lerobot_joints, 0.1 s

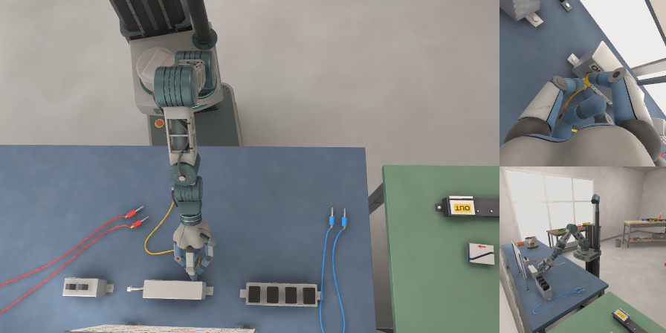R joints -53 63 31 113 0 -16 90, 717 36 42, 77 -13 -63, -17 -98 0, 2, tips 0 -10 159, 27 0 158, 0 11 158, 24 0 99. Torso joints 553. Base. Camera 832 245 1292, -31 0 -95, 16 99 -5
{"j1.pos": -53.0, "j2.pos": 62.9, "j3.pos": 31.4, "j4.pos": 113.5, "j5.pos": -0.1, "j6.pos": -16.1, "j7.pos": 90.1, "grip.pos": 1, "thumb_x.pos": 0.0, "thumb_y.pos": -9.7, "thumb_z.pos": 158.6, "index_x.pos": 26.7, "index_y.pos": 0.0, "index_z.pos": 157.8, "middle_x.pos": 0.0, "middle_y.pos": 10.9, "middle_z.pos": 157.9, "ring_x.pos": 23.7, "ring_y.pos": 0.0, "ring_z.pos": 98.6, "t1.pos": 552.8, "forward.pos": 0.0, "left.pos": 0.0, "turn_left.pos": 0.0}

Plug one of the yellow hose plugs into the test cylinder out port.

{"j1.pos": -52.9, "j2.pos": 63.0, "j3.pos": 31.3, "j4.pos": 113.5, "j5.pos": -0.1, "j6.pos": -16.3, "j7.pos": 90.1, "grip.pos": 0, "thumb_x.pos": 0.0, "thumb_y.pos": -5.8, "thumb_z.pos": 153.6, "index_x.pos": 26.6, "index_y.pos": 0.0, "index_z.pos": 157.8, "middle_x.pos": 0.0, "middle_y.pos": 3.4, "middle_z.pos": 153.4, "ring_x.pos": 23.7, "ring_y.pos": 0.0, "ring_z.pos": 99.4, "t1.pos": 553.1, "forward.pos": -0.1, "left.pos": 0.0, "turn_left.pos": 0.0}
